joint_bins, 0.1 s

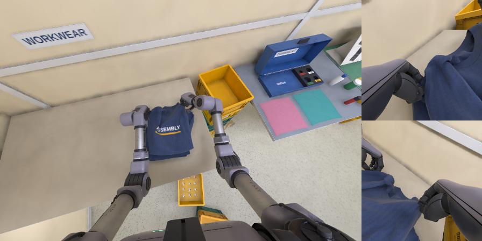R joints 22 -1 76 -155 63 156, 595 -68 123, 1 19 -98, 92 39 9, 0, tips 12 52 119, 21 57 125, 5 56 125, -11 51 122, -29 52 109. L joints 17 -6 80 5 -61 -3, 581 182 58, -1 -16 -99, -100 9 0, 0, tips 16 -46 121, 22 -60 125, 5 -59 125, -11 -55 122, -30 -56 109. Torso joints 627. Base. Camera 216 -6 834, 36 -4 -93, -11 -99 0

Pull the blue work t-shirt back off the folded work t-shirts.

128 128 128 128 128 128 0 128 128 128 128 128 128 128 128 128 128 128 128 128 128 128 128 128 128 128 128 128 0 128 127 127 128 128 128 128 128 128 128 129 128 128 128 128 128 128 128 128
